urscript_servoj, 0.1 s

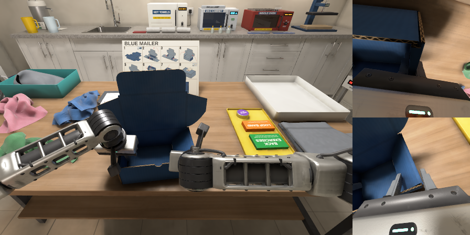R joints 64 24 -90 113 16 -90 -86, 475 -41 862, 74 -3 -68, -6 -100 -3, 48. L joints 51 37 -61 100 44 -87 -129, 507 174 825, 35 3 -94, 1 100 3, 12. Torso joints 383. Base. Camera 123 0 1272, 81 0 -59, 0 -100 0
servoj([1.1118, 0.4129, -1.5698, 1.9649, 0.2872, -1.5784, -1.5086]) # right
rq_move(144) # right
servoj([0.8972, 0.6456, -1.0656, 1.7416, 0.7643, -1.5099, -2.2454]) # left
rq_move(226) # left
set_torso([0.383])
set_base([0.000, 0.000, 0.0000])

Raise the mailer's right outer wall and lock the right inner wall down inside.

servoj([1.1363, 0.3991, -1.5099, 1.8498, 0.5353, -1.5230, -1.6488]) # right
rq_move(164) # right
servoj([0.8859, 0.6579, -1.0590, 1.7683, 0.7534, -1.4576, -2.2568]) # left
rq_move(255) # left
set_torso([0.382])
set_base([0.000, 0.000, 0.0001])
